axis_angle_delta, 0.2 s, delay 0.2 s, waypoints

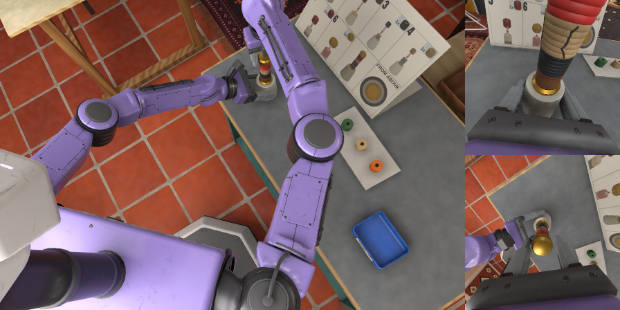R 651 -102 203, 0 0 -100, 49 -87 0, 50. L 653 -103 45, 49 -73 -47, -83 -56 0, 67. Base. Camera 131 -242 1070, 25 17 -95, 25 -96 -11

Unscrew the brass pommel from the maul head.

right position: 0.0 0.1 0.0; rotation: 0.00 0.00 -1.00 58.9
left position: 0.0 0.0 0.0; rotation: 0.01 0.62 -0.79 0.6; gripper: 5.7
base: 0.0 0.0 0.0
